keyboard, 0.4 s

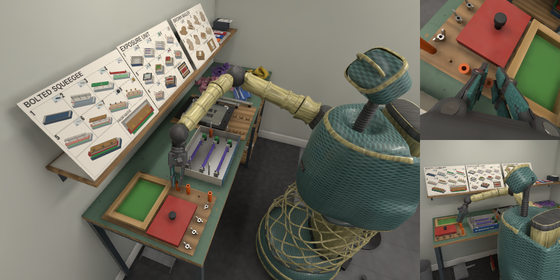R -138 860 646, -5 87 -50, -100 0 9, 18. Camera 937, 1 68 74, 100 -2 0

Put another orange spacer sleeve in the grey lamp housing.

> r31 w2 x18
